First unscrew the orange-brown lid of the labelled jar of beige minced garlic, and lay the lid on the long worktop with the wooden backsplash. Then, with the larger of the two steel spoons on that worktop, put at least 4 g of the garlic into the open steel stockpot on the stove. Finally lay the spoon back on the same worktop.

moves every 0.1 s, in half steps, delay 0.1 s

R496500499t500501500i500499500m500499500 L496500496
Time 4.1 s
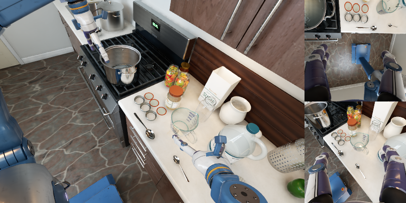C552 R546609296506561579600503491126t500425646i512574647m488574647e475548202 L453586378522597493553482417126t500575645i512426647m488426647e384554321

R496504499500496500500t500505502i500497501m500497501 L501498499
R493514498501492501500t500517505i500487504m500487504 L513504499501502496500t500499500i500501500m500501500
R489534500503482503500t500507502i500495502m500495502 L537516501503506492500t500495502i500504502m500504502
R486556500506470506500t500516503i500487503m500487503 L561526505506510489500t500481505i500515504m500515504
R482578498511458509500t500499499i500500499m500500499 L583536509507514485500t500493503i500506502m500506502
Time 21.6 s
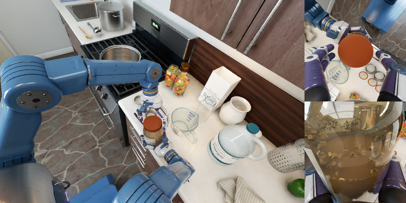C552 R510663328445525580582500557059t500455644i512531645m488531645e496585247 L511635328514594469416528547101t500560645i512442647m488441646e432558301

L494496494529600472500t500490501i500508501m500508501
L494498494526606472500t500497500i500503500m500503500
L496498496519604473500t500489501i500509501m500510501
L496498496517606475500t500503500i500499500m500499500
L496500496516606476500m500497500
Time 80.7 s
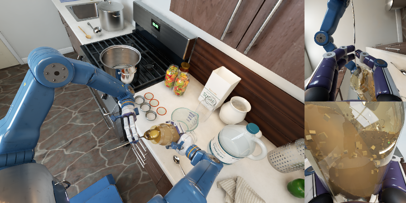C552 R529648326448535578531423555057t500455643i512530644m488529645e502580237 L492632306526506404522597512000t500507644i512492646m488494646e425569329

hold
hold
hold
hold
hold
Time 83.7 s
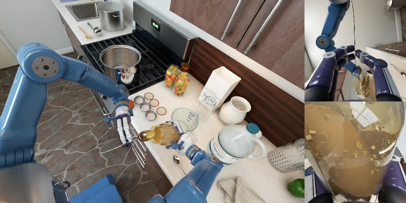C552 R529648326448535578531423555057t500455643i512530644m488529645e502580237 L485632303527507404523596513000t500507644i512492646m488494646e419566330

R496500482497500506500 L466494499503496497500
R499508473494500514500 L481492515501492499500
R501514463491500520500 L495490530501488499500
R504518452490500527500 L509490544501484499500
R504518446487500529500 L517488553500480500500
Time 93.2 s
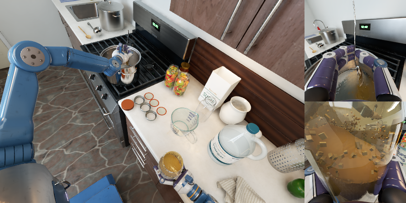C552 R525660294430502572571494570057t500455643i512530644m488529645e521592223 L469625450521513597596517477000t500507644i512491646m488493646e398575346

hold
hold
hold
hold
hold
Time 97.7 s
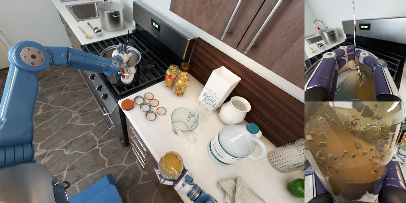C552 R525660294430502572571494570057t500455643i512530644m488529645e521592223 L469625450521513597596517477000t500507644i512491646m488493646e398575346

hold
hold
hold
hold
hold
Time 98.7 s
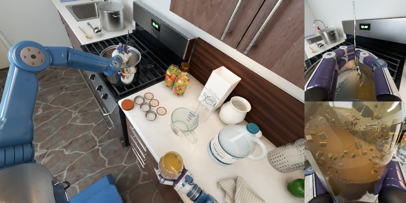C552 R525660294430502572571494570057t500455643i512530644m488529645e521592223 L469625450521513597596517477000t500507644i512491646m488493646e398575346

hold
hold
hold
hold
hold
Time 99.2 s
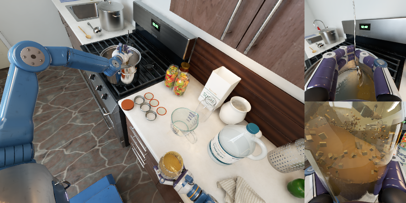C552 R525660294430502572571494570057t500455643i512530644m488529645e521592223 L469625450521513597596517477000t500507644i512491646m488493646e398575346

hold
hold
hold
hold
hold
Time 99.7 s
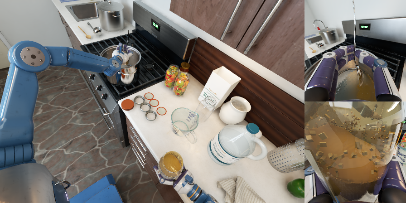C552 R525660294430502572571494570057t500455643i512530644m488529645e521592223 L469625450521513597596517477000t500507644i512491646m488493646e398575346

hold
hold
hold
hold
hold
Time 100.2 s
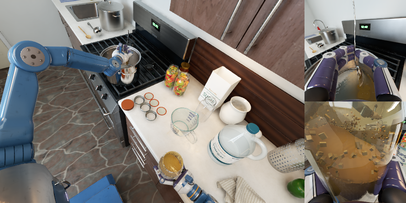C552 R525660294430502572571494570057t500455643i512530644m488529645e521592223 L469625450521513597596517477000t500507644i512491646m488493646e398575346

hold
hold
hold
hold
hold
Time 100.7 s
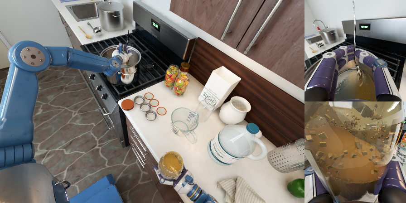C552 R525660294430502572571494570057t500455643i512530644m488529645e521592223 L469625450521513597596517477000t500507644i512491646m488493646e398575346

hold
hold
hold
hold
hold
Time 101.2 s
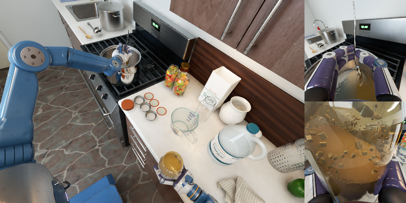C552 R525660294430502572571494570057t500455643i512530644m488529645e521592223 L469625450521513597596517477000t500507644i512491646m488493646e398575346

hold
hold
hold
hold
hold
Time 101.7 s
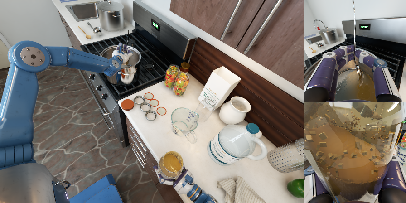C552 R525660294430502572571494570057t500455643i512530644m488529645e521592223 L469624450521513597596517477000t500507644i512491646m488493646e398575346

hold
hold
hold
hold
L490492498499500490500
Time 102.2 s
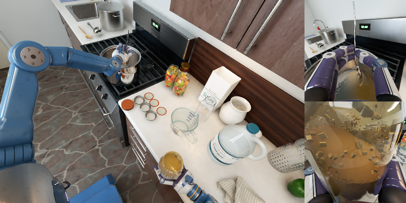C552 R525660294430502572571494570057t500455643i512530644m488529645e521592223 L469625450521513597596517477000t500507644i512491646m488493646e398575346

L489488497499500479500
L489478497499502462500
L489472497501502446500
L487464498500504431500
L490462498500504422500
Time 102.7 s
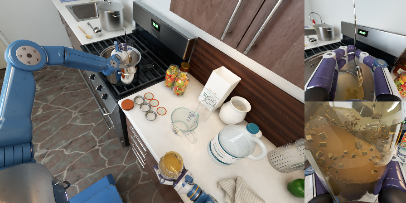C552 R525660294430502572571494570057t500455643i512530644m488529645e521592223 L469620450526507596596487475000t500507644i512492646m488493646e395575346

L493462496499506421500
L499466487496508424500
L513474471491512431500
L529484455487518440500
L548494437483524447500
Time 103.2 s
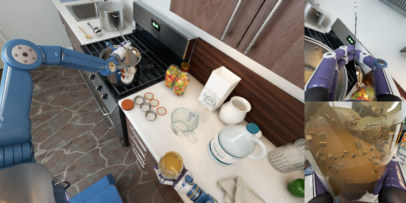C552 R525660294430502572571494570057t500455643i512530644m488529645e521592223 L473613446533493594566430472000t500507644i512492646m488493646e392576347

L559502423480528456500
L567508419478530460500
L568512423477532464500
L570520438476530476500
L574528453475530488500
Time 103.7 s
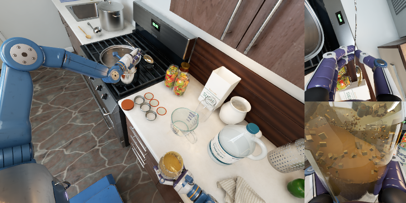C552 R525660294430502572571494570057t500455643i512530644m488529645e521592223 L491615427554494584528407476000t500507644i512492646m488493646e398570342

L578538469472528505500
L578546480470524518500
L572548483471520522500
L561544483474518522500
L541532485480514519500
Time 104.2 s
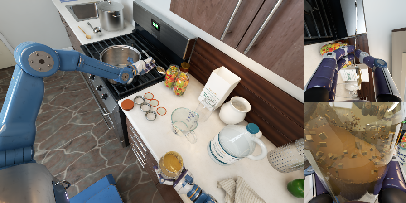C552 R525660294430502572571494570057t500455643i512530644m488529645e520592223 L512627421569519570533406493000t500507644i512492646m488493646e412569337

L523520489488508514500
L506506494494504506500
L499498496
hold
hold
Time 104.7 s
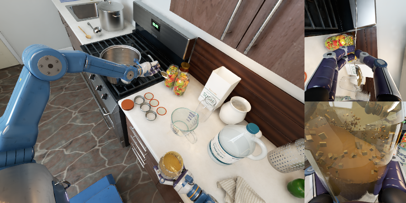C552 R525660294430502572571494570057t500455643i512530644m488529645e521592223 L518632419570530564540408499000t500507644i512492646m488493646e417570336

hold
hold
hold
hold
hold
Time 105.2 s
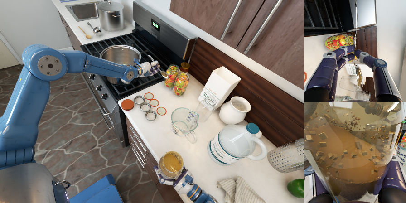C552 R525660294430502572571494570057t500455643i512530644m488529645e521592223 L518632419571530564540408499000t500507644i512492646m488493646e417570336

hold
L496504493496500504500
L503520486490504513500
L510538473481508521500
L515552458473510529500
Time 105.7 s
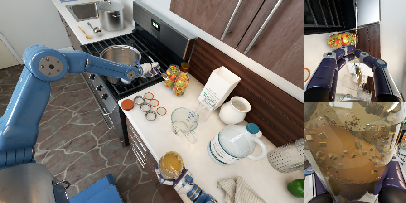C552 R525660294430502572571494570057t500455643i512530644m488529645e521592223 L519635417570537561545411502000t500507644i512492646m488493646e418570335

L514562451467510535500
L509560446468508536500
L504552438470508535500
L499536450475506526500i500507497m500509496
L496522465483504517500
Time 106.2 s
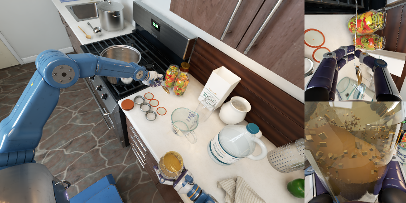C552 R525660294430502572571494570057t500455643i512530644m488529645e521592223 L523651406558570542570431519000t500507644i512492646m488493646e427573332

L495508483
L492500494497500503500
hold
hold
L493496498
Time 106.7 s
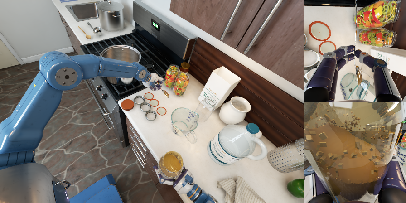C552 R525660294430502572571494570057t500455643i512530644m488529645e521592223 L523654402554575537574436522000t500507644i512492646m488493646e430574331

hold
L494498500
hold
hold
L494496497
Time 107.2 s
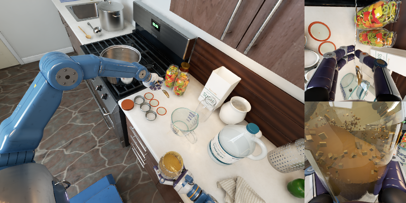C552 R525660294430502572571494570057t500455643i512530644m488529645e521592223 L523654403555575537574436522000t500507644i512492646m488493646e430574331

hold
hold
hold
hold
hold
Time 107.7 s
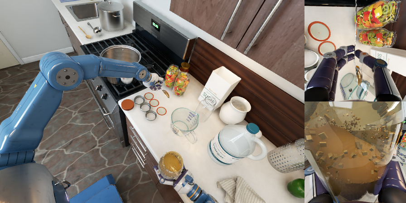C552 R525660294430502572571494570057t500455643i512530644m488529645e521592223 L523654403555575537574436522000t500507644i512492646m488493646e430574331

hold
hold
hold
hold
hold
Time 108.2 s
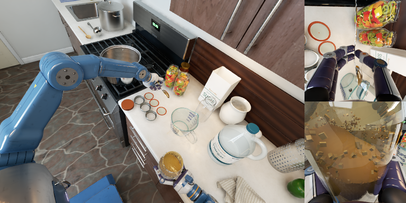C552 R525660294430502572571494570057t500455643i512530644m488529645e521592223 L523654403555575537574436522000t500507644i512492646m488493646e430574331

hold
hold
hold
hold
hold
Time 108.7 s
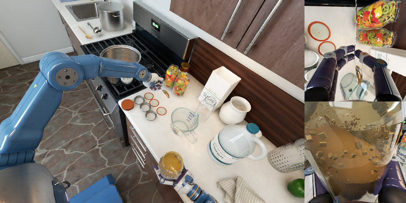C552 R525660294430502572571494570057t500455643i512530644m488529645e521592223 L523654403555575537574436522000t500507644i512492646m488493646e430574331

hold
hold
hold
hold
hold
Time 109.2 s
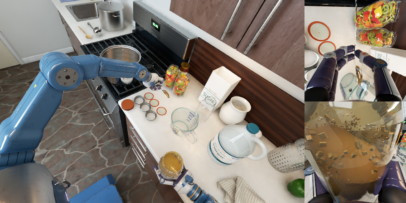C552 R525660294430502572571494570057t500455643i512530644m488529645e521592223 L523654403555575537574436522000t500507644i512492646m488493646e430574331

hold
hold
hold
hold
L492508486496500507500
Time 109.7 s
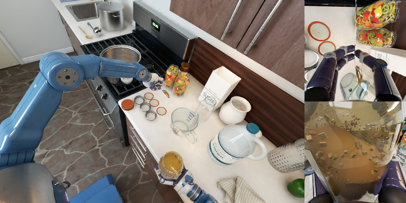C552 R525660294430502572571494570057t500455643i512530644m488529645e521592223 L523654403555575537574436522000t500507644i512492646m488493646e430574331

L491520470490500515500
L485536447480502528500
L481548429471504539500
L473552412467504546500
L468548406465504550500
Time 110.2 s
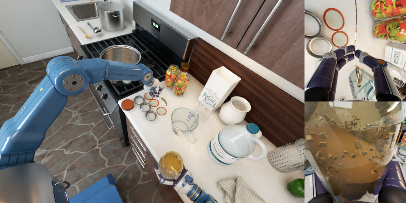C552 R525660294430502572571494570057t500455643i512530644m488529645e520592223 L520663391537590523586458528000t500507644i512492646m488493646e435576329

L459538400465502553500
L455528399466502555500t500491496m500510495
L445518394469500557500
L437516391469500560500
L434516397471500559500
